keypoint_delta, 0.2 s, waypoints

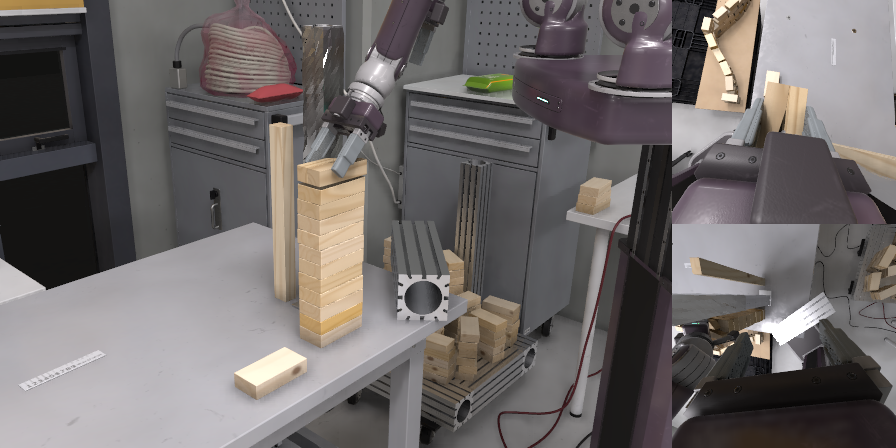R 149 159 1434, -31 95 -8, 46 23 86, 94. L -16 313 1147, -48 73 -48, -71 1 71, 56. Camera 653, 0 35 94, 100 0 0

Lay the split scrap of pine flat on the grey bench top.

R500500500 L505481496506500493492500508
